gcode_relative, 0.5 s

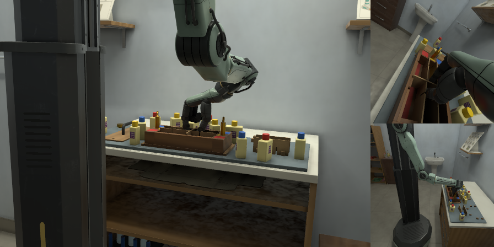R 150 502 68, -15 8 -99, -85 51 17, 6, tips 19 38 148, 21 75 150, 8 52 86, -13 48 79. Base. Camera 113 -706 327, 1 98 -19, 100 0 3

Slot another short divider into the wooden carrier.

G91 G1 X16.1 Y-1.6 Z60.3 A0.2 B-0.1 C-5.4 S6.4
M100 (middle) -0.9 -0.1 3.3
